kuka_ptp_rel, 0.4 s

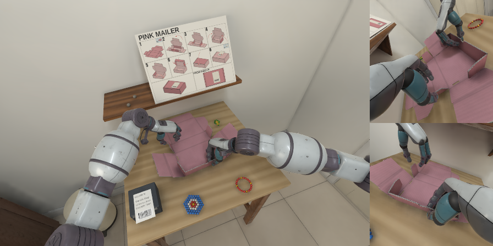R joints 72 45 -55 118 42 -71 64, 686 -76 831, -8 31 -95, 100 6 -7, 6, tips 21 43 152, 29 68 153, 5 70 152. L joints 93 31 -58 76 88 -71 -54, 857 84 876, 13 1 -99, -8 100 0, 42, tips 21 -28 153, 29 -90 155, 6 -90 154. Torso joints 411. Base. Camera 293 122 1551, 68 -16 -71, -33 -94 -11

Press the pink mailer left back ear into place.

R: PTP_REL {A1 0.17, A2 0.68, A3 0.58, A4 1.95, A5 -0.82, A6 -0.68, A7 0.62}
R: GRIP(23.8)
R: SET_thumb({thumb_x 0.8, thumb_y -6.3, thumb_z 1.0})
R: SET_index({index_x 1.1, index_y 8.5, index_z 1.2})
R: SET_middle({middle_x 0.1, middle_y 6.1, middle_z 1.7})
L: PTP_REL {A1 -1.93, A2 -0.89, A3 -0.22, A4 -1.90, A5 -1.11, A6 1.63, A7 -2.17}
L: GRIP(29.7)
L: SET_thumb({thumb_x 0.1, thumb_y -1.2, thumb_z 0.0})
L: SET_index({index_x 0.0, index_y 5.6, index_z 0.0})
L: SET_middle({middle_x 0.1, middle_y 6.1, middle_z 0.0})
